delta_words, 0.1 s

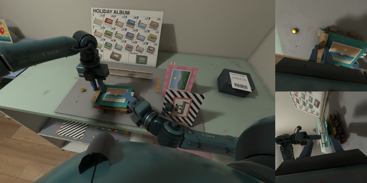R -37 382 290, -61 21 76, 27 96 -5, 56. L -176 399 370, -1 100 -7, 98 0 -19, 20. Base. Head -14 49. Camera 470, 0 75 66, 100 0 0

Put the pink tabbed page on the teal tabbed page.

R right 11 near 2 tipaway 0 L down 7 close 20 B500500500 E501499
